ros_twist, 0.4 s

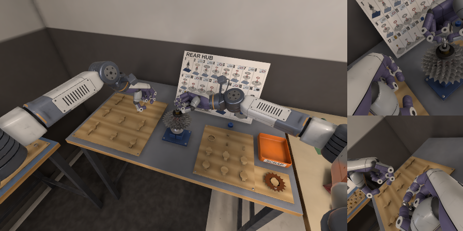R 593 -176 176, -9 94 -32, 100 7 -7, 2, tips 17 34 106, 18 57 108, 7 44 66, -10 41 60, -21 40 54. L 645 -74 163, -20 -17 -97, -63 78 -1, 16, tips 17 -25 106, 17 -69 108, 6 -43 74, -10 -40 66, -21 -39 60. Base. Head -17 43. Camera 129 -24 593, 70 -21 -69, -29 -96 0

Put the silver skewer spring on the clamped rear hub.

right_twist: {linear: {x: 0.000, y: 0.000, z: -0.018}, angular: {x: 0.00, y: 0.00, z: 0.00}}
right_gripper: {position: 0.000}
right_thumb: {thumb_x: 0.000, thumb_y: 0.000, thumb_z: 0.000}
right_index: {index_x: 0.000, index_y: 0.000, index_z: 0.000}
right_middle: {middle_x: 0.000, middle_y: 0.000, middle_z: 0.000}
right_ring: {ring_x: -0.001, ring_y: 0.003, ring_z: -0.002}
right_little: {little_x: 0.000, little_y: 0.000, little_z: 0.000}
left_twist: {linear: {x: 0.000, y: 0.000, z: 0.000}, angular: {x: 0.00, y: 0.00, z: 0.00}}
left_gripper: {position: 0.016}
left_thumb: {thumb_x: 0.000, thumb_y: 0.000, thumb_z: 0.000}
left_index: {index_x: 0.000, index_y: 0.000, index_z: 0.000}
left_middle: {middle_x: 0.000, middle_y: 0.000, middle_z: 0.000}
left_ring: {ring_x: 0.000, ring_y: 0.000, ring_z: 0.000}
left_little: {little_x: 0.000, little_y: 0.000, little_z: 0.000}
cmd_vel: {linear: {x: 0.000, y: 0.000}, angular: {z: 0.000}}
head: {pan: 0.00, tilt: 0.00}
